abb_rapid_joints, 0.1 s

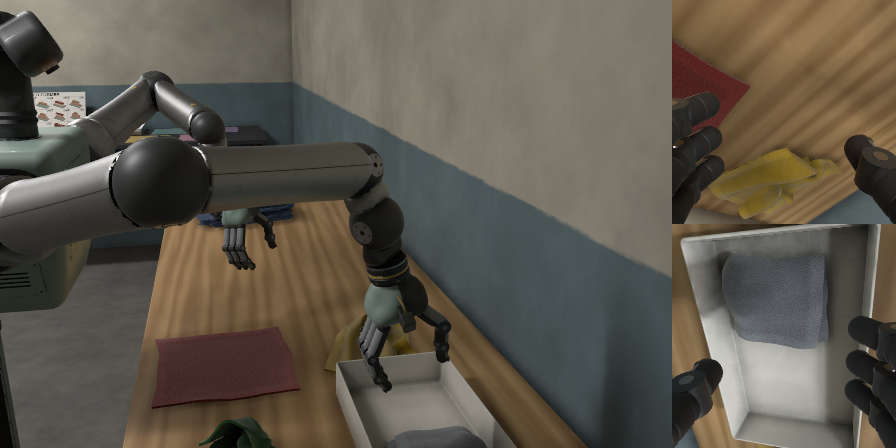R joints 116 45 -118 86 -71 10 -49, 647 -327 200, 25 1 -97, -97 -1 -25, 79, tips 0 -49 145, 23 48 147, 0 47 147, -23 48 147. L joints 131 59 -127 137 -70 -5 24, 459 274 180, 34 0 -94, 71 65 26, 79, tips 0 49 145, 23 -48 147, 0 -48 147, -23 -47 147. Torso joints 704. Base. Camera 377 -1132 674, 18 94 -29, 98 -19 0
T_ROB_R: MoveAbsJ [116.0,44.7,-117.7,86.4,-70.7,9.7,-48.9], vmax, fine, tool0;
T_ROB_R: g_MoveTo 79.1;
T_ROB_R: Set_thumb [0.0,-49.4,145.4];
T_ROB_R: Set_index [23.0,47.7,146.9];
T_ROB_R: Set_middle [0.0,47.4,146.8];
T_ROB_R: Set_ring [-23.0,47.7,146.8];
T_ROB_L: MoveAbsJ [131.3,58.9,-127.1,136.5,-69.5,-5.4,23.7], vmax, fine, tool0;
T_ROB_L: g_MoveTo 78.6;
T_ROB_L: Set_thumb [0.0,48.7,145.4];
T_ROB_L: Set_index [23.0,-47.7,146.9];
T_ROB_L: Set_middle [0.0,-47.6,146.7];
T_ROB_L: Set_ring [-23.0,-47.2,147.0];
Set_torso [704.0];
Set_base [0.0,0.0,0.0];

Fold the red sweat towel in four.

T_ROB_R: MoveAbsJ [116.4,45.4,-117.0,90.0,-71.2,8.6,-46.3], vmax, fine, tool0;
T_ROB_R: g_MoveTo 69.5;
T_ROB_R: Set_thumb [0.0,-43.4,145.4];
T_ROB_R: Set_index [23.0,41.7,146.9];
T_ROB_R: Set_middle [0.0,42.4,146.8];
T_ROB_R: Set_ring [-23.0,40.8,146.8];
T_ROB_L: MoveAbsJ [131.1,59.0,-126.9,136.7,-69.3,-4.7,22.4], vmax, fine, tool0;
T_ROB_L: g_MoveTo 69.7;
T_ROB_L: Set_thumb [0.0,43.7,145.4];
T_ROB_L: Set_index [23.0,-41.7,146.9];
T_ROB_L: Set_middle [0.0,-42.6,146.7];
T_ROB_L: Set_ring [-23.0,-41.2,147.0];
